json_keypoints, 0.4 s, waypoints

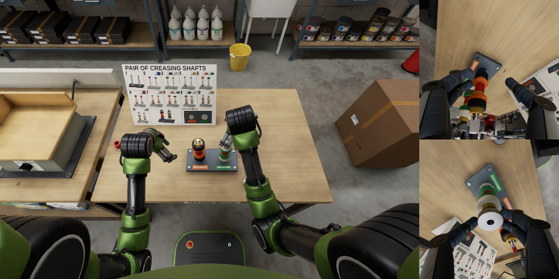R 500 -74 214, 6 21 -98, -89 46 5, 37, tips 0 -27 144, 12 27 146, -12 28 146. L 470 169 171, 15 -33 -93, 90 43 -1, 57, tips 0 38 146, 12 -36 147, -12 -36 147. Base. Head 0 58. Camera 101 0 857, 52 0 -85, 0 -100 0
{"right": {"points": [493.7, -99.2, 330.8, 525.9, -87.5, 212.3, 475.1, -61.3, 214.9], "thumb": [0.0, -26.5, 144.3], "index": [11.5, 27.2, 146.1], "middle": [-11.5, 28.4, 146.2]}, "left": {"points": [452.1, 208.8, 283.0, 504.9, 185.1, 171.2, 435.6, 152.4, 171.6], "thumb": [0.0, 37.6, 145.6], "index": [11.5, -36.1, 146.8], "middle": [-11.5, -36.1, 146.7]}, "base": [0.0, 0.0, 0.000], "head": [-0.001, 1.019]}

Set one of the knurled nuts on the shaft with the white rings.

{"right": {"points": [494.0, -99.0, 329.4, 535.8, -92.4, 210.4, 465.5, -56.1, 214.1], "thumb": [0.0, -41.2, 144.3], "index": [11.5, 40.8, 146.2], "middle": [-11.5, 40.9, 146.2]}, "left": {"points": [452.5, 208.8, 282.8, 505.4, 185.1, 170.9, 435.9, 152.2, 171.4], "thumb": [0.0, 38.0, 145.6], "index": [11.5, -36.5, 146.9], "middle": [-11.5, -36.2, 146.8]}, "base": [0.0, -0.1, 0.000]}
